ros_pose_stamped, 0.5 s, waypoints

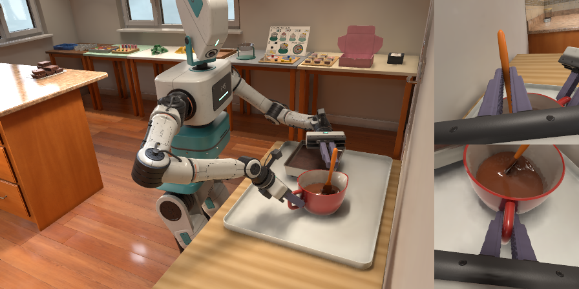R 467 -203 52, 52 47 -71, 67 -74 0, 14. L 562 -156 187, 24 -97 -9, -97 -24 0, 12. Base. Camera 596 -1194 762, -34 83 -44, 94 35 -7
right_pose: {position: {x: 0.4671, y: -0.2026, z: 0.0519}, orientation: {x: -0.863, y: -0.333, z: -0.354, w: 0.137}}
right_gripper: {position: 0.0139}
left_pose: {position: {x: 0.5619, y: -0.1561, z: 0.1874}, orientation: {x: 0.583, y: -0.455, z: 0.529, w: 0.416}}
left_gripper: {position: 0.0119}
base: {forward: 0.0000, left: 0.0000, turn_left: 0.000}

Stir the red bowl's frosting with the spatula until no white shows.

right_pose: {position: {x: 0.4673, y: -0.2019, z: 0.0521}, orientation: {x: -0.863, y: -0.334, z: -0.354, w: 0.137}}
right_gripper: {position: 0.0000}
left_pose: {position: {x: 0.5228, y: -0.2157, z: 0.1880}, orientation: {x: 0.582, y: -0.456, z: 0.528, w: 0.418}}
left_gripper: {position: 0.0000}
